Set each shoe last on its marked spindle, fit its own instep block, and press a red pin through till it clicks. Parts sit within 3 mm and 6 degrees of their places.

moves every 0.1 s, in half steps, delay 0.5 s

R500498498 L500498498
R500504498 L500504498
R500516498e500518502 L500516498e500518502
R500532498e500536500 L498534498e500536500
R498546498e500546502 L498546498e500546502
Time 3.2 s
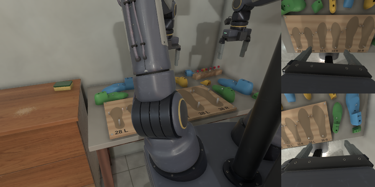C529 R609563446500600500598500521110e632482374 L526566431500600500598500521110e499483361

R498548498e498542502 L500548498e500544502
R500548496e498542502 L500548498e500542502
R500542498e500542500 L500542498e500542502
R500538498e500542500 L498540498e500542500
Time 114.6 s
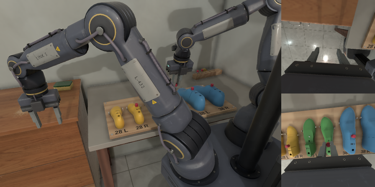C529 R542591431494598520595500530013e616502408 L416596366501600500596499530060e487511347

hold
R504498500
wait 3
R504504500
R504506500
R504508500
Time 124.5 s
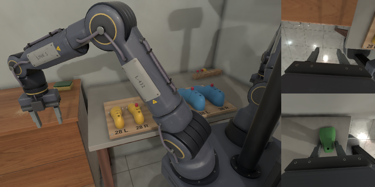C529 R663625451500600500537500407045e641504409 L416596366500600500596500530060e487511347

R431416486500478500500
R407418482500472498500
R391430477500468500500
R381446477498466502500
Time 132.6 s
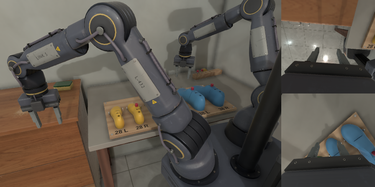C529 R563601481501600510593503463055e610509424 L416596366501600500596499530060e487511347

R575498591508530504500
R575500591508532504500
R576500593506532504500
R578500595506532504500
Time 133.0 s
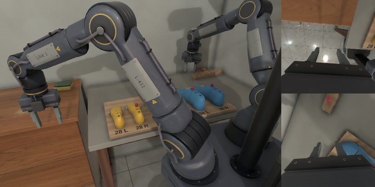C529 R579602501502599513581506442047e612512430 L416596366501600500596499530060e487511347

R578500593508532504500
R577508591508530504500
R569524584508528506500
R558538572506524504500
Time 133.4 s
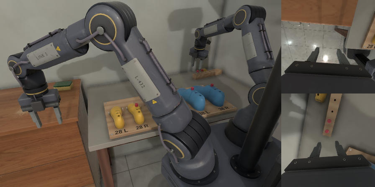C529 R595601521502599517565511425047e614519440 L416596366500600500596500530060e487511347

R545548553504518502500
R528548534504512502500
R513534517
R504514504
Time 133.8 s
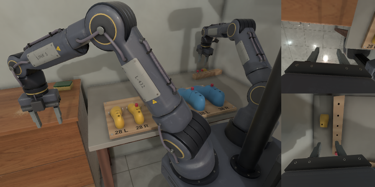C529 R612602542503598520545516412047e616534453 L416596366500600500596500530060e487511347

hold
R502498498
hold
hold
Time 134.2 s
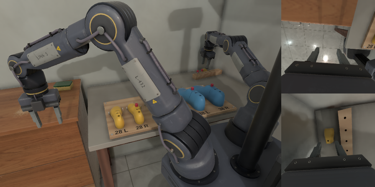C529 R621613554504598522531520407047e620553463 L416596366500600500596500530060e487511347

hold
R500498498
R498498496
hold
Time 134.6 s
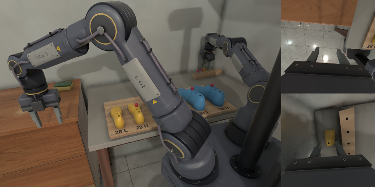C529 R622615555504597523531520407047e620554464 L416596366500600500596500530060e487511347

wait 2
R500500498500500500504
R498500498
R498502498
R498502498502498500500
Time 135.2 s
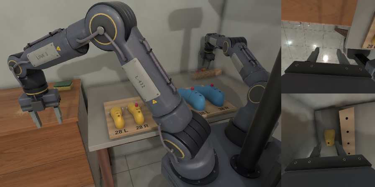C529 R622615555504597523531520407047e620554463 L416596366500600500596500530060e487511347

R498502498
R500502498
R500508498
R502512498
R500522498
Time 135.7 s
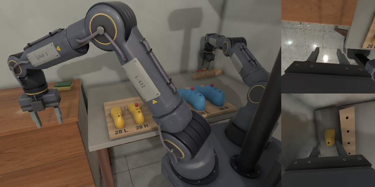C529 R621615555504597523531520407051e620554463 L416596366500600500596500530060e487511347

R500532498
R500528498
R502516498
R502506498
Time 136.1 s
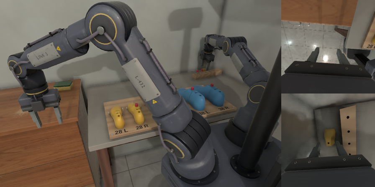C529 R621617555504597523531521407051e620553463 L416596366500600500596500530060e487511347

hold
hold
hold
R500498498500500500497
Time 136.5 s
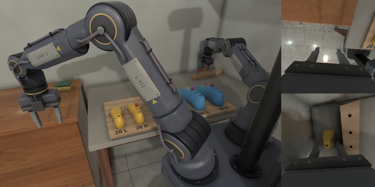C529 R621622555504597523532521407051e619555464 L416596366500600500596500530060e487511347

hold
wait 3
R502498498500500500497
hold
R502498496500500500497
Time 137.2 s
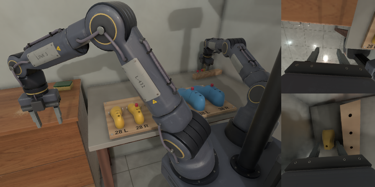C529 R621623555504597523531521407051e619555464 L416596366500600500596500530060e487511347

R500498498
R500498498500500500497
hold
R502498498500500502497
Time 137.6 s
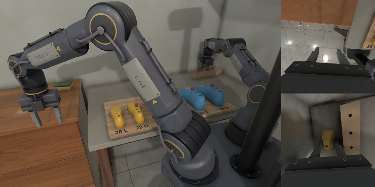C529 R621623555504597523532521407045e619555464 L416596366500600500596500530060e487511347

hold
R500500498500500500497
hold
R500500498500500500497
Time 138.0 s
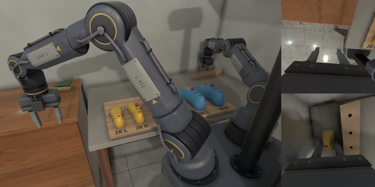C529 R621623555504597523532521407039e619555464 L416596366500600500596500530060e487511347

R496500496
R490500495
R477500491
R461500486
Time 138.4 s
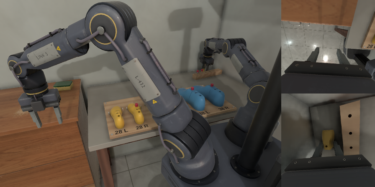C529 R621623555503597523531521407035e620555464 L416596366500600500596500530060e487511347

R451500483
R447500481
R455498483
R469498488
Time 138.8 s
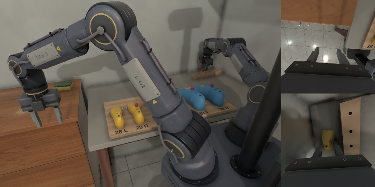C529 R619623555503597523531521407035e619555464 L416596366500600500596500530060e487511347

R484498495500500500509
hold
hold
hold
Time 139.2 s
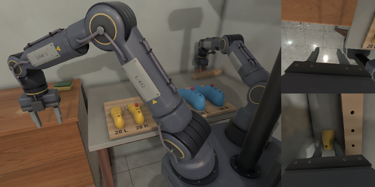C529 R609623551503597523531521407035e614550462 L416596366500600500596500530060e487511347

hold
hold
R502500498500500498512
R502500498496502494500
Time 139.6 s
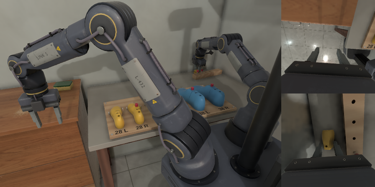C529 R606623550503597523531521407035e612549461 L416596366500600500596500530060e487511347

R502500498493504488500
R502500500493504486500
R500500498493504488500
R502500498495502490500
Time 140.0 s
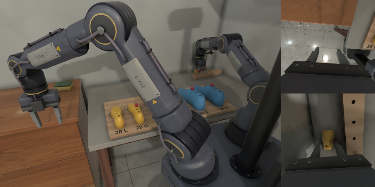C529 R606623550504597523531521407051e612549461 L416596366500600500596500530060e487511347

hold
hold
hold
R500500498500500500500
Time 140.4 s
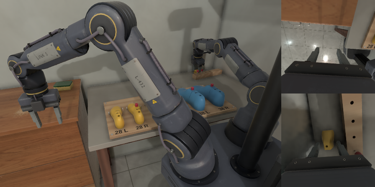C529 R606623551513598518531513406056e609554463 L416596366500600500596500530060e487511347

hold
hold
R502498498
hold
hold
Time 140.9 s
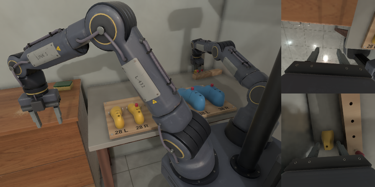C529 R606623551516597516530511405056e607558464 L416596366500600500596500530060e487511347

R502498496500500500460
R502498496500500500460
R500498498500500500460
hold
R502500498500500500460
R502500498500500500461
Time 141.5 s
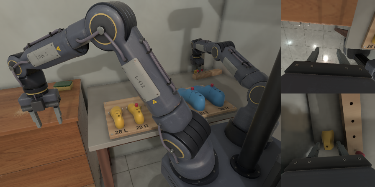C529 R606624551516597516530510405056e607559464 L416596366500600500596500530060e487511347

hold
hold
R502494498
R502484498
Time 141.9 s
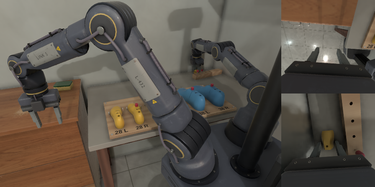C529 R606624551516597516530510405039e607559464 L416596366500600500596500530060e487511347

R497466492
R487444483502496500500
R470428468500490500500
R451424447500484500500
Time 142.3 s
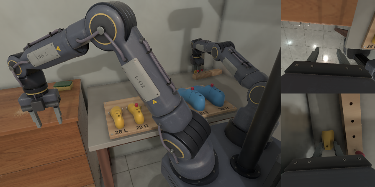C529 R606623551516597516530510405035e607559464 L416596366500600500596500530060e487511347

R436434428500478500500
R423450415500474500500
R415470409498472500500e486420435
R414488406498472500500e490436441
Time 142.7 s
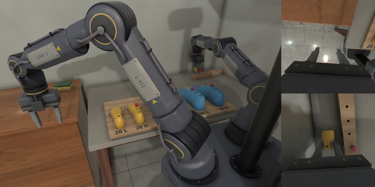C529 R604615548516597517532511406035e606554462 L416596366500600500596500530060e487511347

R417498411500472500500
R413500408500472500500
R415498409498472500500
R416498407498472500500
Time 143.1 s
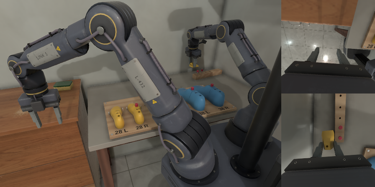C529 R589602533513597519548511413035e602532449 L416596366500600500596500530060e487511347

R415498409500472502500
R417500411500472500500
R415500409498472500500
R415500409498472500500
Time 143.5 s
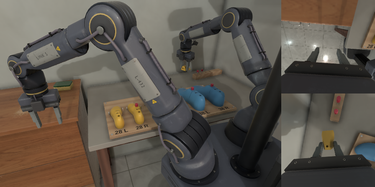C529 R570602513509597522565511425035e600519436 L416596366501600500596500530060e487511347

R417498411500474502500
R417498411500472502500
R417498409500472500500
R417498409500472500500
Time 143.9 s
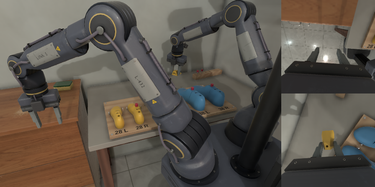C529 R551602493504597523580510441035e597514427 L416596366501600500596500530060e487511347

R415500409500472500500
R417498411498472500500
R417498411498472502500
R415498409500472502500
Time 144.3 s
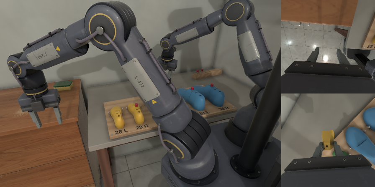C529 R532602473499597523591510459035e591511419 L416596366501600500596500530060e487511347

R415498409500472500500
R416498407500472500500
R417498411500472502500
R418498407500472502500
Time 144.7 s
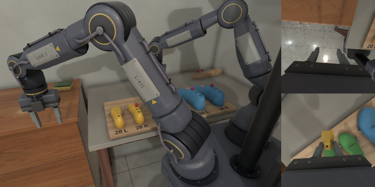C529 R513602453495597522597510479035e583512413 L415596366501600500596500530060e487511347

R417498409500472502500
R421500413500472502500
R432502426500478500500
R446504439500482500500
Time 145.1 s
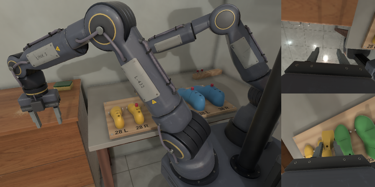C529 R494602433490597520600510500035e573516406 L415596366500600500596500530060e487511347

R465516458500486502500
R483532479
R496538494
R500530500
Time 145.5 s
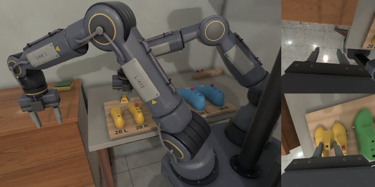C529 R476602414486597518597510521035e562524399 L415596366500600500596500530060e487511347

R502520500
hold
hold
hold
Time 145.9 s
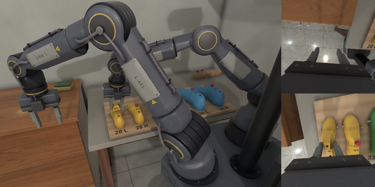C529 R469607406484597517595510528035e555530395 L416596366501600500596500530060e487511347

hold
hold
R504496500e500502508
hold
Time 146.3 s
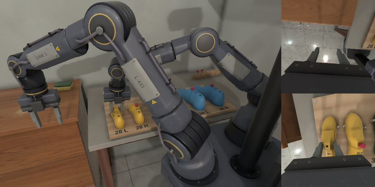C529 R469611406484597517595511528035e554532395 L416596366501600500596499530060e487511347

R504498500
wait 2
R504500496500498500500
R506502494
R506504494
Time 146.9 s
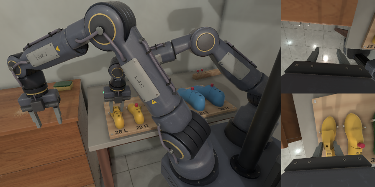C529 R469611407484597517595511528035e554532396 L416596366501600500596499530060e487511347

R504504496
R502506498
R502508498
R502508498
R502504500
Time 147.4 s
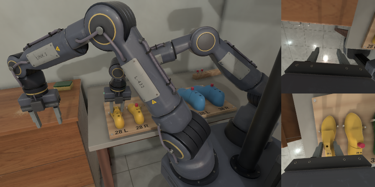C529 R470611406484597516595510529035e555531396 L415596366501600500596499530060e487511347

R504502500
hold
hold
R502500500500500500514
